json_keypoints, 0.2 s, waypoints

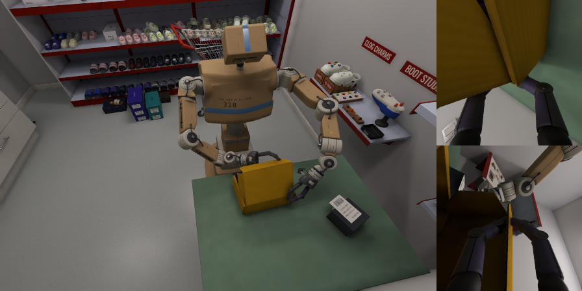R 470 101 199, 42 85 31, -53 -5 84, 0, tips 0 -6 145, 0 7 145. L 615 139 83, 31 -66 -68, 14 74 -66, 6, tips 0 12 146, 0 -11 147. Base. Camera 975 -237 961, -64 7 -76, 14 99 -2
{"right": {"points": [420.6, -1.0, 161.1, 475.8, 101.9, 190.4, 465.1, 100.9, 207.3], "thumb": [0.0, -6.3, 144.7], "index": [0.0, 7.1, 145.2]}, "left": {"points": [577.2, 218.9, 164.2, 616.6, 149.1, 73.9, 613.0, 129.8, 91.1], "thumb": [0.0, 11.6, 146.1], "index": [0.0, -11.1, 146.9]}, "base": [0.0, 0.0, 0.000]}

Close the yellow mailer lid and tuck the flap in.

{"right": {"points": [422.6, -0.6, 159.3, 478.2, 102.4, 187.4, 467.3, 101.5, 205.0], "thumb": [0.0, 9.6, 136.2], "index": [0.0, -21.8, 128.3]}, "left": {"points": [576.9, 219.0, 163.9, 616.3, 149.2, 73.6, 612.6, 129.9, 90.6], "thumb": [0.0, 12.0, 146.4], "index": [0.0, -10.5, 146.4]}, "base": [0.2, -0.2, 0.001]}
